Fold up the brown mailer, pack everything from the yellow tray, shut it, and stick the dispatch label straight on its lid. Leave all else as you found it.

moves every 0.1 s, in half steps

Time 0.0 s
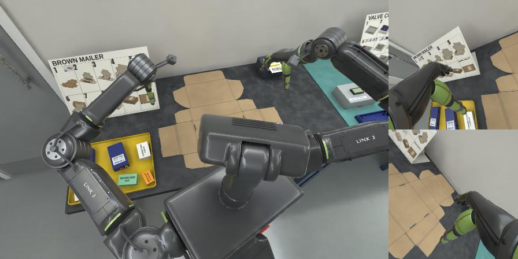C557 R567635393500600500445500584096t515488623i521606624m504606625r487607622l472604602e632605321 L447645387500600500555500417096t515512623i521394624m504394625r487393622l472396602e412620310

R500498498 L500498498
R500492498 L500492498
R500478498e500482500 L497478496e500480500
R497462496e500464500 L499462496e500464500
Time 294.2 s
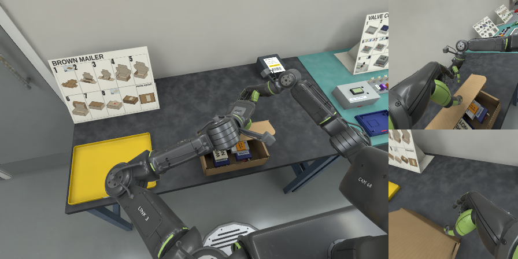C557 R545680394449573454465531588034t515513624i515580625m506544574r490540566l479540560e623652334 L539641348534591524470534411034t515487625i515420625m507456574r490459566l479461559e448637295

R451566476 L504518499500502500500
R462556476 L504510497
R470544477500502500500
R478532479
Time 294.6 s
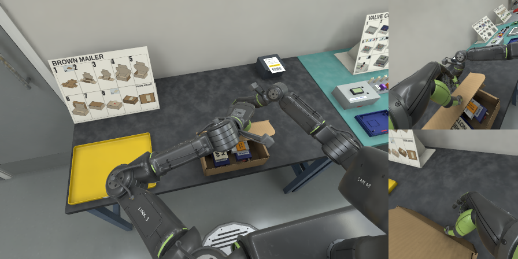C557 R537691389449573455466531589034t515513624i515580625m506544574r490540566l479540560e619659331 L539643349534591524470534411034t515487625i515420625m507456574r490459566l479461559e448639295

R482524479
R490512486
hold
hold
hold
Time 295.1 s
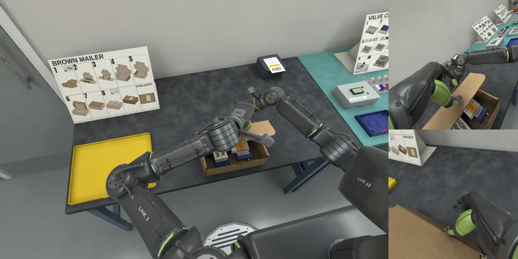C557 R535694387449573455466531589033t515515624i515580625m506544574r490540566l479540560e618661330 L540643349534591524470534411034t515487625i515420625m507456574r490459566l479461559e448639295

hold
Rt499498500
L499498496
Rt499497500
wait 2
L503512491502500500500
Rt500496500 L502526488506500499500
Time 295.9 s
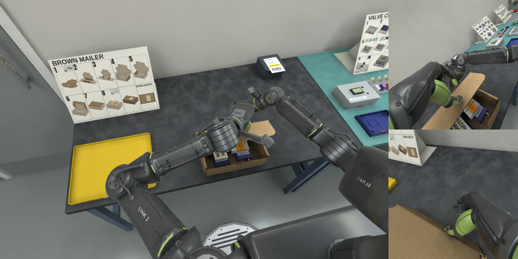C557 R535694387449573455466531589033t515514624i515580625m506544574r490540566l479540560e618661330 L540644348534591524470535411034t515487625i515420625m507456574r490459566l479461559e448640294

L502536486508500497500
L500536490508500497500
L499538496506500497500
L500536500506500497500
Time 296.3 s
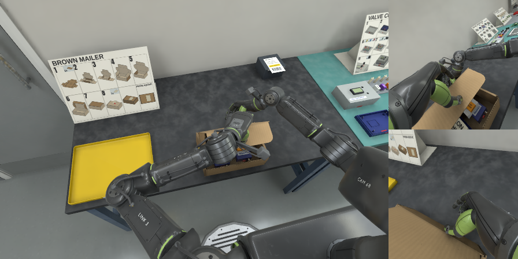C557 R535694387449573455466531589033t515514624i515580625m506544574r490540566l479540560e618661330 L540651347536589528470540413034t515486624i515420625m507456574r490459566l479461559e447647289

Rt499495500 L498538502508500499500
L499538504506500499500
L499538504t499500500
L500538502498500500500e500512488
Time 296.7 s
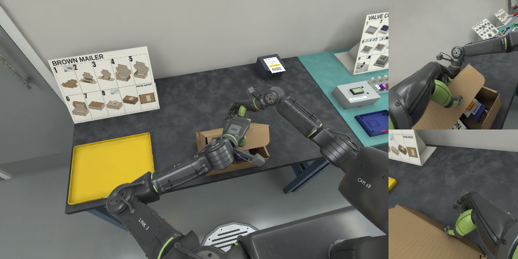C557 R535694387449573455466531589033t515514624i515580625m506544574r490540566l479540560e618661330 L539659348537588531471543414035t516488625i515420625m507456574r490459566l479461559e446652284

Rt500494500 L502538502494500503500
L502538500494500503500t498498500
L501538496
L499540494502500500500t497495499m499500502
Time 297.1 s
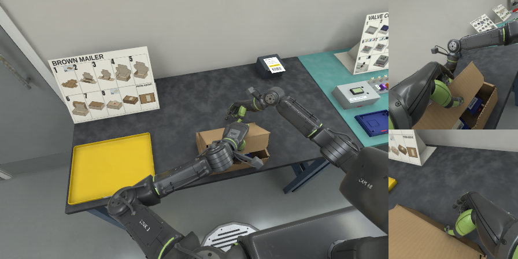C557 R536694387448573455466531589033t515514624i515580625m506544574r490540566l479540560e618661330 L540667347536589528470539413037t517490625i515420625m507456573r490459566l479461559e447654283

L500540490510498496500t496495499
Rt499494500 L500538486517498495500t496495499m499501501
L501536480521500492500t496495500m500501501
Rt499493500 L500530478521500492500t496495500
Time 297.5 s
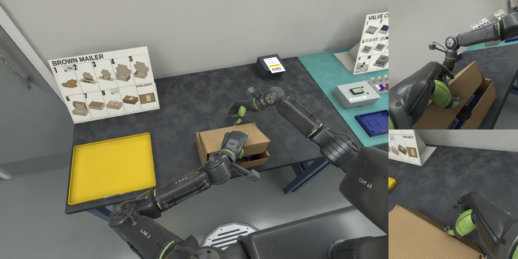C557 R535694387448573455466531589033t515514624i515580625m506544574r490540566l479540560e618661330 L540675344539585536472549417036t516489624i515420625m506456575r490459566l479461559e447662273

L499518484
L499506494506500499500t497494500
Lt497493500
L500500500m500501499
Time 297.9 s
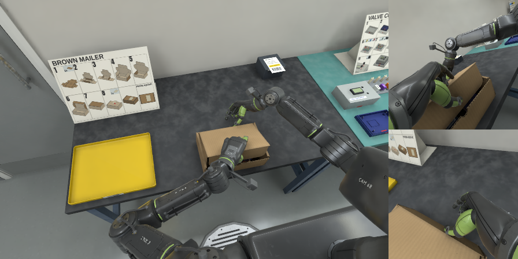C557 R535694387448573455466531589034t515513624i515580625m506544574r490540566l479540560e618661330 L540677343540582541472554420036t515489624i515420625m506456576r490459566l479461559e447666268

L500500498498500500500t497493500
L499498492490500504500t497492499m501501498
L498498486481500507500
L497496482477500508500
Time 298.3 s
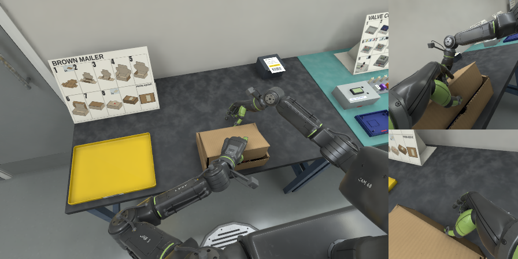C557 R535694387448573455466531589035t515512624i515580625m506544574r490540566l479540560e618661330 L540677341538586535471547416034t515486624i515419625m507456575r490459566l479461559e446663271

Rt500496500 L499498480475500510500e496470535
L501502480475500510500e500472536
Rt500498500 L503508481473500510500t498498500i501506500m499500500
Rt500501500 L505512481473502508500t502497500i501506500
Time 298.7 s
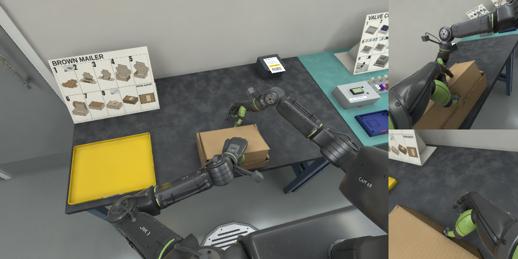C557 R535694387449573455466531589039t515509624i515580625m506544574r490540566l479540560e618661329 L540678337532593519469529409031t512481624i515415625m507457574r490459566l479461559e447658279

Rt500504500 L504514485473502508500t503505501
L504514489473500510500i500506500
L505514493475500510500i500507500
L503514495475500508500i500508500
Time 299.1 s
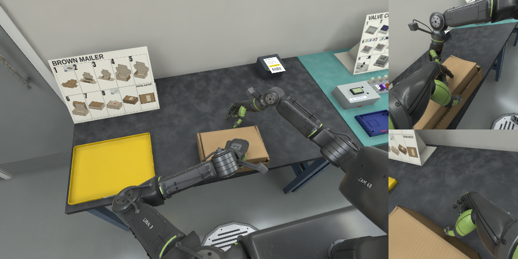C557 R535694387449573455466531589035t515512624i515580625m506544574r490540566l479540560e618661329 L540681335526596503468511406034t515485625i515416625m506457574r490459566l479461559e449655285

L503512495475500508500t500501500i501507500
R500498498t500501500 L501508496
L502502498494500503500
hold
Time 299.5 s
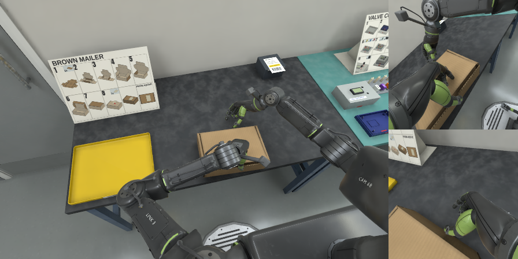C557 R536694387448573455466531589034t514513624i515580625m506544574r490540566l479540560e618661330 L540683334522597489468497405032t515486625i515422625m506457574r490459566l479461559e452654288

hold
Li500501500
L500502498
L502504498i500500501
L502506498
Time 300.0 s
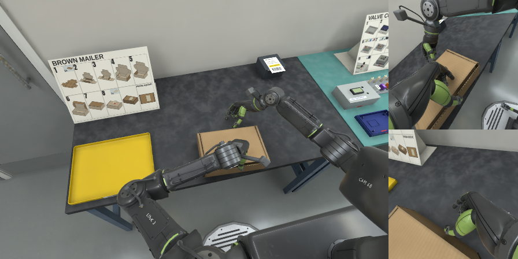C557 R535694387448573455466531589034t514513624i515580625m506544574r490540566l479540560e618661329 L540683334522597489468497405032t515486625i515423626m506457574r490459566l479461559e452654289

L502504498i500499500
L502504498i500498500
Li500497500
L502502498i500497500
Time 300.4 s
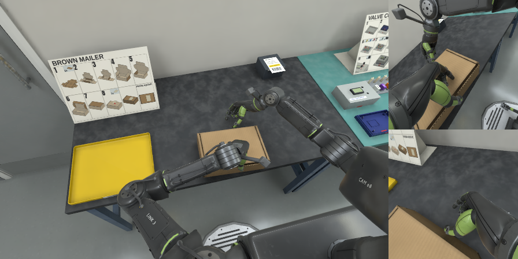C557 R535694387448573455466531589034t514513624i515580625m506544574r490540566l479540560e618661329 L541684334522597489468497405032t515486625i515422626m506457574r490459566l479461559e452655288

hold
Li500497500
Li500496500
L502496498
L503480493504502499500
L506464489512502496500
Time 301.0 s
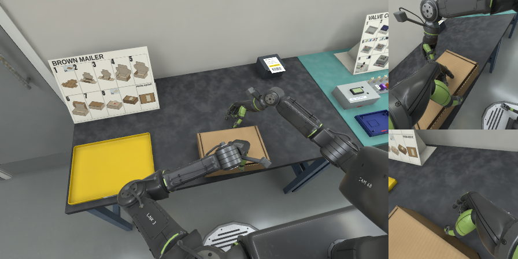C557 R535694387448573455466531589034t514513624i515580625m506544574r490540566l479540560e618661330 L541682333522597491467499406034t515486625i515418626m506457574r490459566l479461559e452655288

L510474488529502493500i500501500
L516496489543504489500i500502500
L519508491548506486500
L519508491552506485500
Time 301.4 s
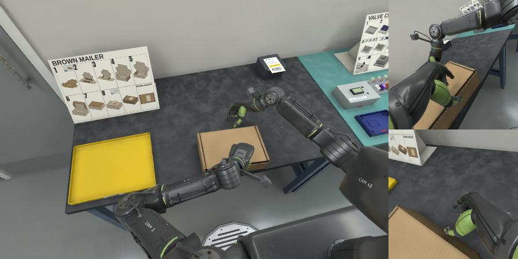C557 R535694387448573455466531589034t514513624i515580625m506544574r490540566l479540560e618661330 L545681333530593519465530411033t515486625i515419626m506457574r490459566l479461559e450660281

L517508491553504487500
L517512493551504488500
L514520502539504490500
L508528509525502494500
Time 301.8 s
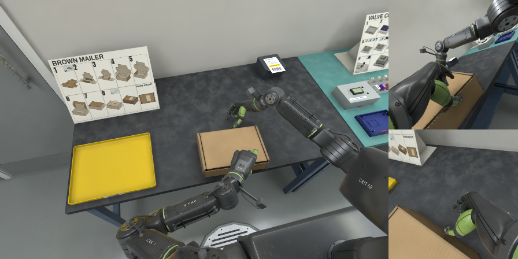C557 R535694387448573455466531589034t514513624i515580625m506544574r490540566l479540560e618661330 L548684333538580546466558426033t515486625i515420626m506457574r490459566l479461559e451671265

L503524516513502496500e505512481
L499514516
L497504517
L497500517
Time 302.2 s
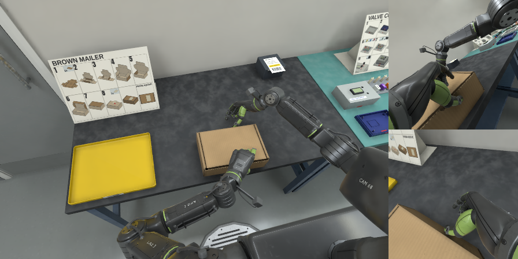C557 R535694387448573455466531589034t514513624i515580625m506544574r490540566l479540560e618661330 L548687337539578549466562429034t516487625i515420626m506457574r490459566l479461559e451672263

L497498517
L497498517t498499500
Rt500499500 L497498517
L496498515t496497499
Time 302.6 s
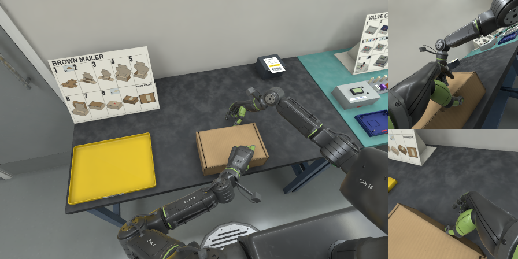C557 R535694387448573455466531589032t515515624i515580625m506544574r490540566l479540560e618661330 L547687340539578549466561429036t518489625i515420626m506457574r490459566l479461559e451671266

L496500511
Rt500497500 L497500507t495495499
Rt500496500 Lt494494500
Rt500495500 Lt493494500
Lt493493500
Rt500494500 Lt492493499
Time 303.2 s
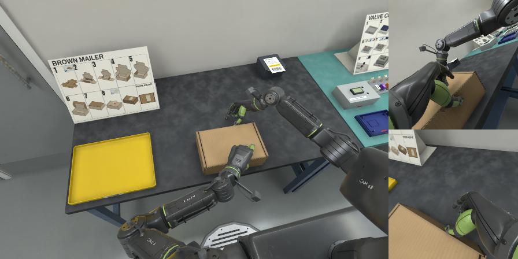C557 R536694387448573455466531589031t515516624i515580625m506544574r490540566l479540560e617660330 L547687341540578548467561428036t517489624i515420626m506457574r490459566l479461559e451671266

Lt492492499
Rt500493500 Lt492492499
Lt492492499
Rt500492500 Lt492492499
R504492497t500502500i500493500 L498494498t495497500i500505500
R522466513t500504500i500488500 L502480473t498499500
R543438525t500504500 L506462450502500502500t499500500i500505500
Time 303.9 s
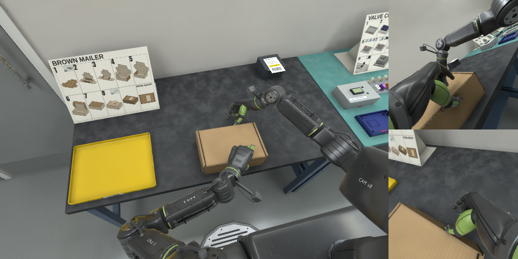C557 R537691389449573454466532589026t515518624i515574625m506544574r490540566l479540560e618659330 L547685339539578549467561428033t514488624i515423626m506457574r490459566l479461559e451671265

R557420525t500504500 L501436457500502502500i500506500e482476513
R562418518502500500500t500504500 L483424483497506507500t501501500e462446539
R568428517506502499500t500504500 L448440505492516513500i500506500e431402536
R574440516512506496500t500501500 L419464513489526520500i500506500e409368513
